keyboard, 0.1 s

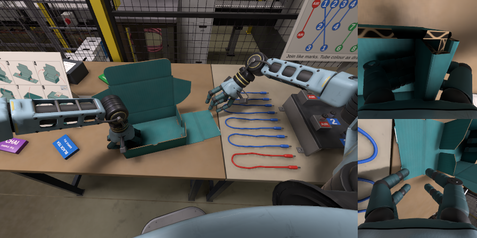R 147 499 431, -58 80 -15, -78 -60 -19, 30, tips 19 -23 131, 19 23 131, -19 23 131, -19 -23 131. L -214 570 282, -10 99 -2, -95 -10 -28, 3, tips 19 11 106, 19 -8 103, -19 -9 103, -19 10 104. Base. Camera 567, 0 81 58, 100 0 0

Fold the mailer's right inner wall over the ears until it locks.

R> f8 x1 L> x3
